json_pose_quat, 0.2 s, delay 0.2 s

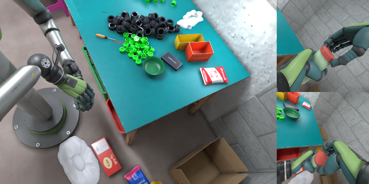R 474 84 184, 1 0 -100, 97 25 1, 50, tips 15 14 124, 21 79 125, 4 78 126, -12 77 122, -28 79 109. L 493 42 127, 38 -93 0, -92 -38 -5, 5, tips 16 -33 122, 21 -60 123, 5 -47 122, -12 -51 119, -27 -66 109. Camera 782 -126 953, -12 41 -91, 86 49 10
{"right": {"position": [0.474, 0.084, 0.184], "rotation": [0.002, 0.613, 0.790, 0.003], "gripper": 0.050, "thumb": [0.015, 0.014, 0.124], "index": [0.021, 0.079, 0.125], "middle": [0.004, 0.078, 0.126], "ring": [-0.012, 0.077, 0.122], "little": [-0.028, 0.079, 0.109]}, "left": {"position": [0.493, 0.042, 0.127], "rotation": [0.377, 0.577, -0.410, 0.597], "gripper": 0.005, "thumb": [0.016, -0.033, 0.122], "index": [0.021, -0.060, 0.123], "middle": [0.005, -0.047, 0.122], "ring": [-0.012, -0.051, 0.119], "little": [-0.027, -0.066, 0.109]}}

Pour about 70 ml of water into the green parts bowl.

{"right": {"gripper": 0.031, "thumb": [0.019, 0.056, 0.111], "index": [0.021, 0.056, 0.120], "middle": [0.004, 0.066, 0.122], "ring": [-0.012, 0.073, 0.122], "little": [-0.028, 0.075, 0.109]}, "left": {"rotation": [0.377, 0.578, -0.411, 0.596], "gripper": 0.000, "thumb": [0.018, -0.058, 0.112], "index": [0.020, -0.048, 0.120], "ring": [-0.013, -0.051, 0.119], "little": [-0.027, -0.065, 0.108]}}
